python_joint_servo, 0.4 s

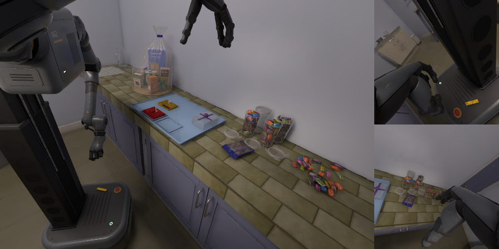R joints 81 78 -44 97 -98 88 -143, 566 -205 1292, 1 0 -100, 100 0 1, 96, tips 17 -11 123, 29 104 124, 6 105 125, -18 105 121. L joints -2 50 -92 89 -2 -2 -5, 73 130 572, 1 0 -100, 11 99 0, 17, tips 17 -23 108, 26 -69 109, 6 -44 75, -13 -40 67. Torso joints 717. Base. Camera 423 -712 1345, 19 82 -54, 98 -17 8
right.servo_j([1.408, 1.370, -0.772, 1.692, -1.717, 1.531, -2.498])
right.gripper.move(0.096)
right.move_thumb(0.017, -0.011, 0.123)
right.move_index(0.029, 0.104, 0.124)
right.move_middle(0.006, 0.105, 0.125)
right.move_ring(-0.018, 0.105, 0.121)
left.servo_j([-0.032, 0.872, -1.613, 1.552, -0.032, -0.040, -0.081])
left.gripper.move(0.017)
left.move_thumb(0.017, -0.023, 0.108)
left.move_index(0.026, -0.069, 0.109)
left.move_middle(0.006, -0.044, 0.075)
left.move_ring(-0.013, -0.040, 0.067)
torso.move(0.717)
base.move(0.000, 0.000, 0.000)

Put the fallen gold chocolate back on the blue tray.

right.servo_j([1.408, 1.371, -0.772, 1.693, -1.717, 1.531, -2.497])
right.move_middle(0.006, 0.104, 0.125)
left.servo_j([-0.037, 0.827, -1.648, 1.465, -0.039, -0.005, -0.113])
left.move_ring(-0.013, -0.040, 0.066)
